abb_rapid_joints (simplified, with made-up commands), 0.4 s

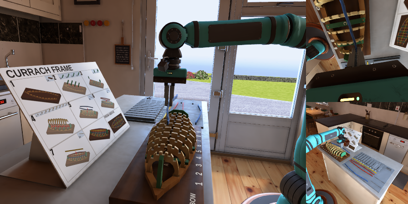R joints -12 -2 97 -1 85 101, 627 114 139, 0 -1 -100, 100 2 0, 4. Camera 573 828 309, 15 -96 -23, -99 -16 3
MoveAbsJ [-11.6,-1.8,97.2,-0.6,84.7,100.6], v10, fine, tool0;
g_MoveTo 3.7;

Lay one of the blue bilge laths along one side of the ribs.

MoveAbsJ [-19.9,2.5,94.4,-0.1,83.1,108.8], v300, fine, tool0;
g_MoveTo 0.2;
